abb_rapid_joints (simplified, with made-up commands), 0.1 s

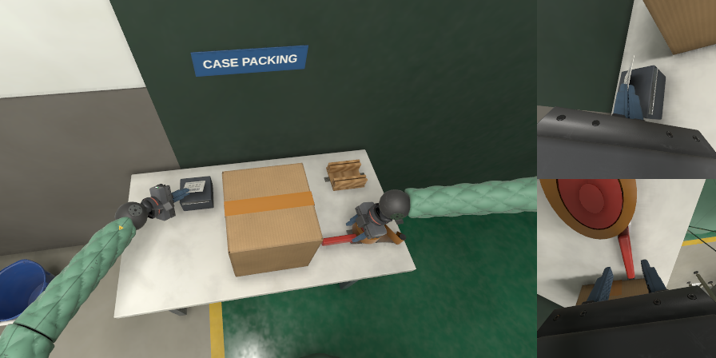R joints 99 54 -120 125 85 -49 -21, 615 -169 100, 4 33 -94, -100 1 -4, 50. L joints 79 65 -97 92 -36 25 -132, 878 384 142, 53 -70 -48, -63 6 -78, 0. Torso joints 628. Camera 344 235 1014, 51 -15 -85, -24 -97 3
T_ROB_R: MoveAbsJ [98.8,54.1,-120.0,124.6,85.5,-49.5,-21.1], v10, fine, tool0;
T_ROB_R: g_MoveTo 49.9;
T_ROB_L: MoveAbsJ [78.5,65.4,-97.2,92.3,-36.3,24.9,-131.9], v10, fine, tool0;
T_ROB_L: g_MoveTo 0.3;
Set_torso [627.6];

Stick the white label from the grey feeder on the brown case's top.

T_ROB_R: MoveAbsJ [100.9,54.6,-119.1,126.3,84.9,-51.4,-27.8], v200, fine, tool0;
T_ROB_R: g_MoveTo 40.4;
T_ROB_L: MoveAbsJ [82.3,63.7,-98.9,90.0,-38.3,27.9,-127.0], v200, fine, tool0;
